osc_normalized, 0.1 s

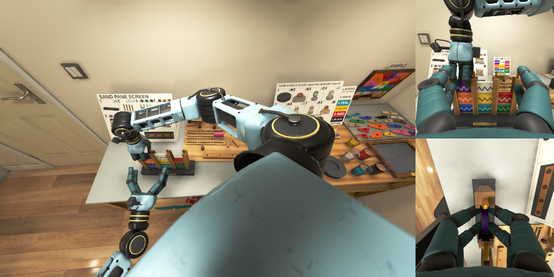R 528 -89 180, 6 3 -100, 64 -77 2, 6, tips 18 -11 131, 19 11 131, -19 12 130, -19 -11 130. L 399 -53 249, 65 -75 9, -75 -66 0, 110, tips 19 63 131, 19 -63 131, -19 -63 131, -19 63 131. Base. Head -49 55. Camera 102 -53 760, 37 -43 -82, -75 -66 0

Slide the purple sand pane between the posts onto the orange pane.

[0.000, 0.000, 0.000, 0.000, 0.000, 0.000, 1.00, 0.000, -0.064, 0.024, 0.000, 0.103, 0.050, 0.000, 0.091, 0.038, 0.000, -0.092, 0.044, 0.000, 0.000, 0.000, 0.000, 0.000, 0.000, -0.96, 0.000, 0.000, 0.000, 0.000, 0.000, 0.000, 0.000, 0.000, 0.000, 0.000, 0.000, 0.000, 0.000, 0.000, 0.000, 0.000, 0.000]
